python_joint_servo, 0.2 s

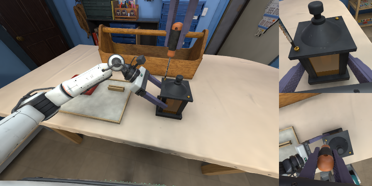R joints 136 9 -117 57 -43 102 75, 497 -89 304, 0 0 -100, -56 -83 0, 33. L joints 64 25 -61 93 -78 64 -42, 451 -93 84, -11 -81 -57, -99 14 0, 102. Torso joints 397. Base. Camera 150 5 416, 69 4 -72, 6 -100 0
right.servo_j([2.375, 0.160, -2.047, 0.998, -0.751, 1.776, 1.316])
right.gripper.move(0.033)
left.servo_j([1.120, 0.428, -1.073, 1.619, -1.368, 1.114, -0.738])
left.gripper.move(0.102)
torso.move(0.397)
base.move(0.000, 0.000, 0.000)

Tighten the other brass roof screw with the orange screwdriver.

right.servo_j([2.330, 0.182, -1.947, 0.998, -0.835, 1.813, 0.845])
right.gripper.move(0.000)
left.servo_j([1.120, 0.427, -1.073, 1.618, -1.367, 1.114, -0.740])
left.gripper.move(0.088)
